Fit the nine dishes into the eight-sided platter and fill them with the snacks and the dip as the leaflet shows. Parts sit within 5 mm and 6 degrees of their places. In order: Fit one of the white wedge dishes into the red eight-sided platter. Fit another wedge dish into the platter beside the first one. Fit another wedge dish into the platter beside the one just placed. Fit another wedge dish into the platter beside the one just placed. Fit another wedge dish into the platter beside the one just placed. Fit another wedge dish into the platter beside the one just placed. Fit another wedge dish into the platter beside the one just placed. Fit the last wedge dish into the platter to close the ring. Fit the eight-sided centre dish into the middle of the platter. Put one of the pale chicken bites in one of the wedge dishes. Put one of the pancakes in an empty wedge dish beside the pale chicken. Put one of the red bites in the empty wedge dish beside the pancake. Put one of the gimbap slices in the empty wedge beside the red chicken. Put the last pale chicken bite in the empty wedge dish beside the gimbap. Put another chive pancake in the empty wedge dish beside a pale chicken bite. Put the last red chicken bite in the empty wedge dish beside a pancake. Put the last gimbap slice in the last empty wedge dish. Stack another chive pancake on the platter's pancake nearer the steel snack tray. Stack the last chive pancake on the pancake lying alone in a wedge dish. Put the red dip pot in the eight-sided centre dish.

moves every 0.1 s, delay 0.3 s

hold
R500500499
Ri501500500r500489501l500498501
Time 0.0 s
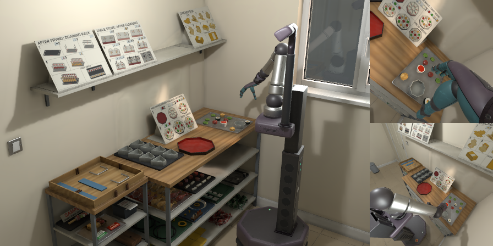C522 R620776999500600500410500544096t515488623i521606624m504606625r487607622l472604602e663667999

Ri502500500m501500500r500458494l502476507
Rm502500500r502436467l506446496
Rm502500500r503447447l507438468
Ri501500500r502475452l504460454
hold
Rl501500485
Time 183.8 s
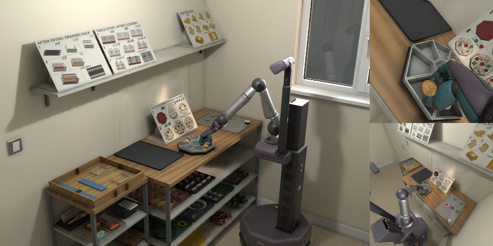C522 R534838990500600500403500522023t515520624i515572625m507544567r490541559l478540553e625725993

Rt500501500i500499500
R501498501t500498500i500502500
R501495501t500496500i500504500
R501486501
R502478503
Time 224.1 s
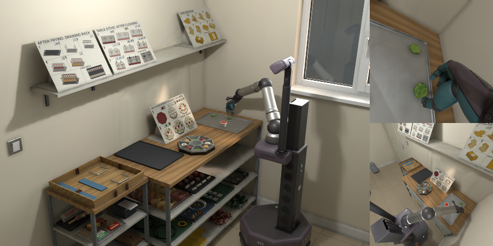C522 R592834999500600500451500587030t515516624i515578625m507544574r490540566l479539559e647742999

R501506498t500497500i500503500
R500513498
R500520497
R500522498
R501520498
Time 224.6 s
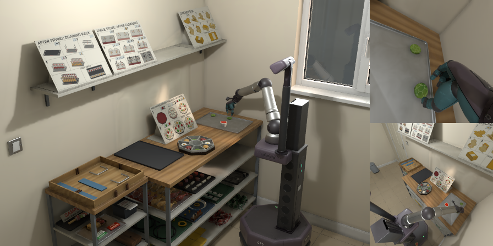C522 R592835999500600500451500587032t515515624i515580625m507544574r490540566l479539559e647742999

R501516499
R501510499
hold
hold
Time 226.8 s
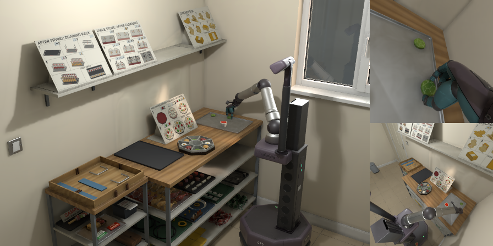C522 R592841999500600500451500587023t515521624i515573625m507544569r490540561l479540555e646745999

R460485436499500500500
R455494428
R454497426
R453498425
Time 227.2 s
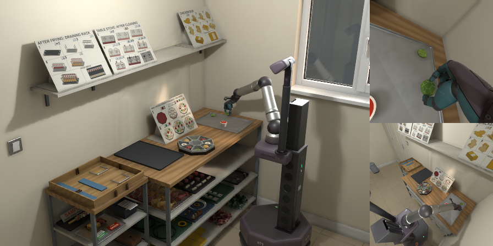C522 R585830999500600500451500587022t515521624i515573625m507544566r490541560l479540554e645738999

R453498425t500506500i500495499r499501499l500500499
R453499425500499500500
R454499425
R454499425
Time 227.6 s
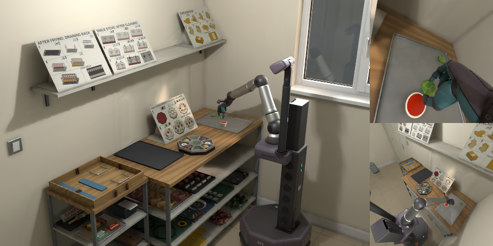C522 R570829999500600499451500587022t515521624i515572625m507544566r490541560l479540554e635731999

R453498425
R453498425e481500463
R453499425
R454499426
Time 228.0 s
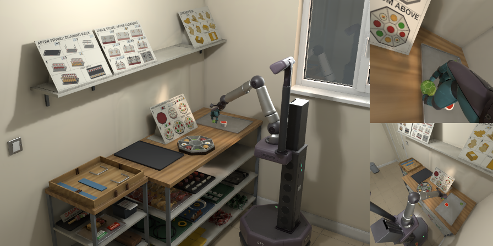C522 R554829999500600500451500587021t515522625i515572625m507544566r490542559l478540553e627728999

R453499425
R453499426500499500500
R455499428t500506499i501493499
R458499432
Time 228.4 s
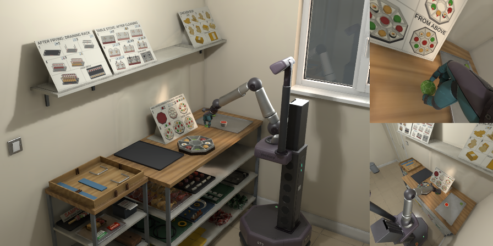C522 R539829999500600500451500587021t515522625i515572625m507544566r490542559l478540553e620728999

R463500439
R468501447
R474504457
R481508468
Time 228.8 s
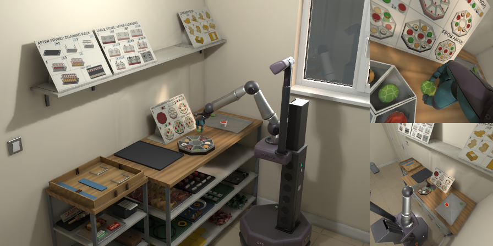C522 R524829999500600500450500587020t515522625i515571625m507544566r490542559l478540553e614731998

R488509480
hold
R499502496
hold
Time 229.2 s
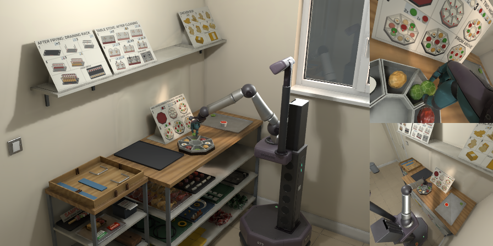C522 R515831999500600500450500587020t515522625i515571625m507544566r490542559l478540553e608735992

hold
R501499500
hold
hold
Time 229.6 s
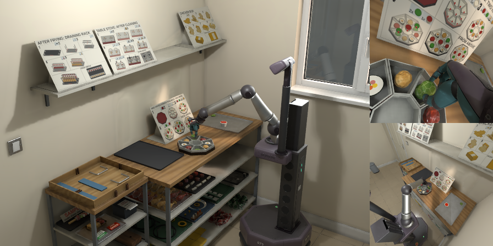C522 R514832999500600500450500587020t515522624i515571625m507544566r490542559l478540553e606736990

R501499501
R502499502
hold
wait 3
R502507499
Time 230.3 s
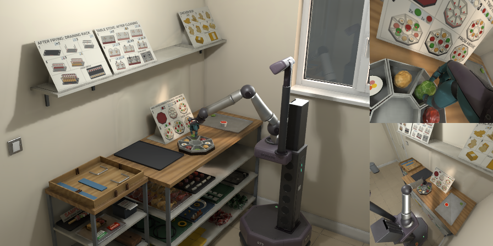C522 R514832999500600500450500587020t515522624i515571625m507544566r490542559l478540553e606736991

R503515498
R503519498
R502517499
R502511501
hold
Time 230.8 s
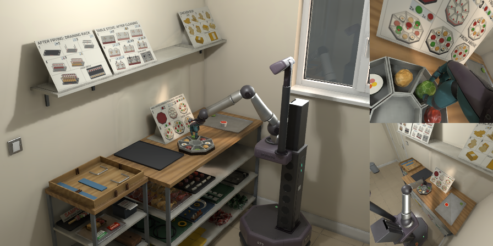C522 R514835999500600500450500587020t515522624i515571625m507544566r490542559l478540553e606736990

R502501501
hold
hold
hold
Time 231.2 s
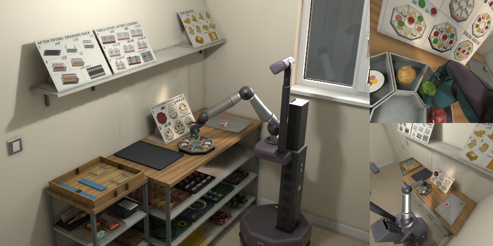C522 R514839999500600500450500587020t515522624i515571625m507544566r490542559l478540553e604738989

R501498500t500503500i500497500
R501497500t499500500i500499500
R501496500t500498500i500502500
R501493500t500496500i500504500
R502485501t500495500i500505500
R504476505
R512473519500499500500m500500504r500500502l500500502
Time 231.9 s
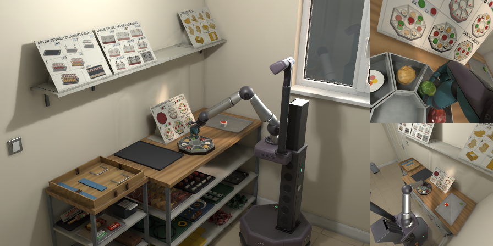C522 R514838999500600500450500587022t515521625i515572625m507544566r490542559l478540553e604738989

R521476537m500500505r500500503l500500503e521484520
R531484555500499500500m500500506r500500504l500500503e522484527
R538491568500499500500
R542496574500498500500m500500503r500500502l500500502
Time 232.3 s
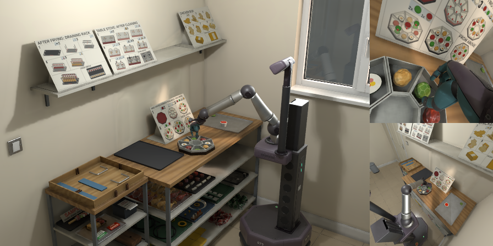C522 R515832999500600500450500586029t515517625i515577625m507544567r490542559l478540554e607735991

R544498577r500500502
R544499577500498501500
R544500577l501500501
R544500578500498501500r500499501
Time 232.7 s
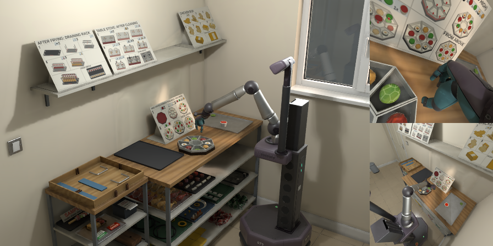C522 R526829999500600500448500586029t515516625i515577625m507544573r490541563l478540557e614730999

R543500578500498500500l501499501
R541499580r500499501
R537499581500498500500
R532499583
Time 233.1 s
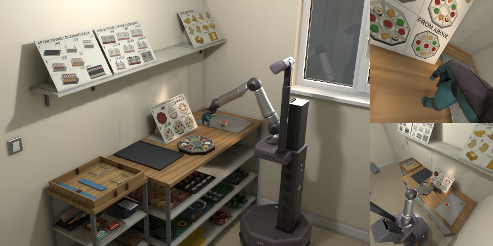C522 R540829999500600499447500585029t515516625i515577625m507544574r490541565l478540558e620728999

R526499585501498501500
R519499586
R513500587500498501500
R509500588500498500500
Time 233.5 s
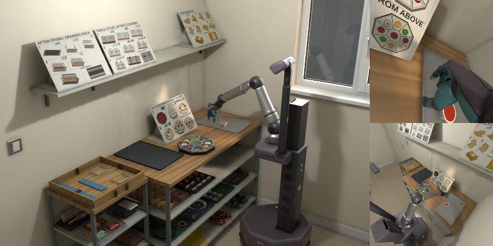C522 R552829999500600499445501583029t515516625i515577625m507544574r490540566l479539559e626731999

R506500587
R504499583
R503500577501499501500
R503503567501499501500
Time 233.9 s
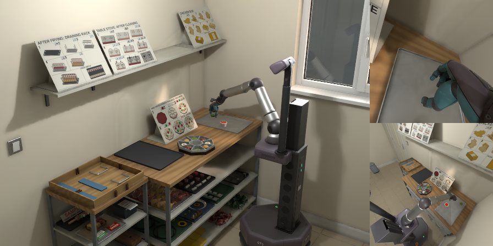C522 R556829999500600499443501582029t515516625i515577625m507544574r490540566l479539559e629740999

R503507555501499501500
R502512539
R502515524
R501512512
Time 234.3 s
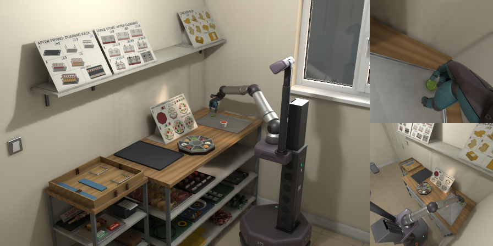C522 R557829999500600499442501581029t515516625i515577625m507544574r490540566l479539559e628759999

hold
hold
hold
hold
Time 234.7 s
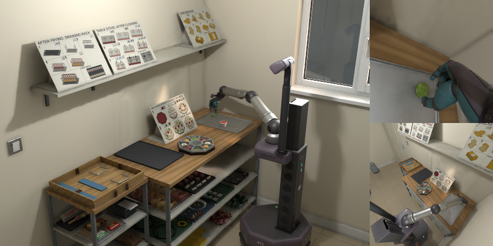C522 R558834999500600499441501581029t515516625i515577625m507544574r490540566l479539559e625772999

hold
hold
R501499498
R500499497
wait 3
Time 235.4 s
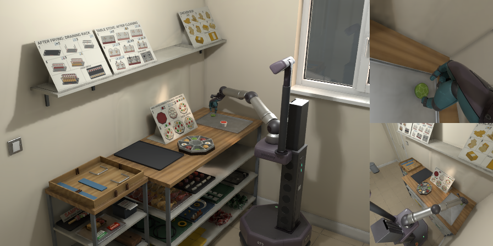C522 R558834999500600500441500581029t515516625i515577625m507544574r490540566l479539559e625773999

R501499499
hold
R501500499t500497500i500504500
R501506499
R502512499
R502518499
R502520499
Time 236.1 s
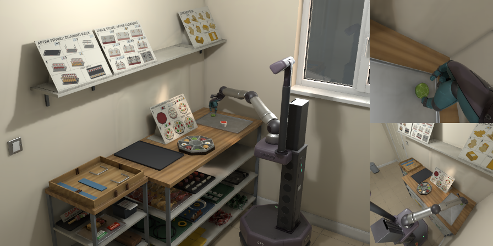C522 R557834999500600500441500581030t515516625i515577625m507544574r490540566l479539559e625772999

R501519499
R501515499
R501509499
hold
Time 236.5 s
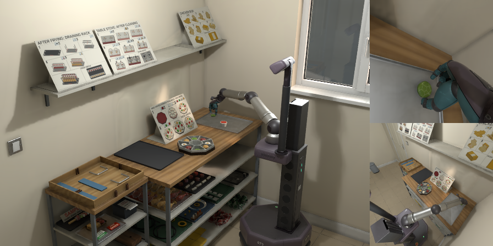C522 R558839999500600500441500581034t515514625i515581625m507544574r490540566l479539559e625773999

hold
hold
R500499499t500506500i500495500
hold
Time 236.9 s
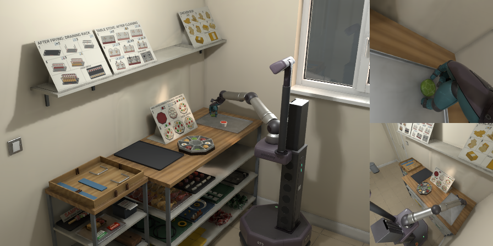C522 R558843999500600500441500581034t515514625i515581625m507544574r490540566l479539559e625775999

Ri500495500
Rt500505500i500495500
Rt500505500i500495500
Rt500501500i500499500
Rt500504499i501495499m500500499r500500499
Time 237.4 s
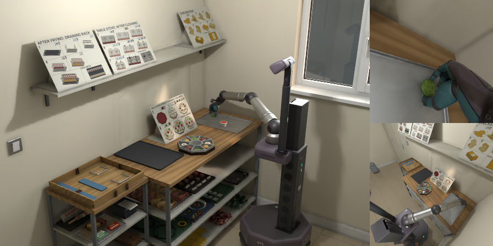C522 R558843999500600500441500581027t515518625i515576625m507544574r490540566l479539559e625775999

Rt500505499i501494499m500500497r500500497l500500497
Rt501507499i501492499
Rt500507499m500500497r500500497
R501497499i500494499m500500497r500500497l501501498
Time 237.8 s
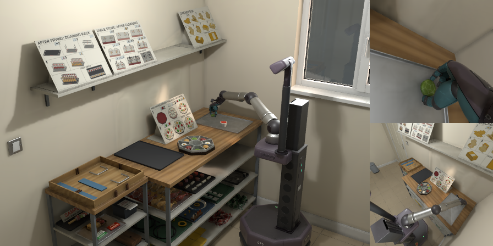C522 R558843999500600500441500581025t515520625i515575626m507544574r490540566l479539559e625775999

R501488499500499500500m500500497l501501498
R501477497500497500500m500500497r500501498
R500464488500494500500e510481496
R500459475500489500500
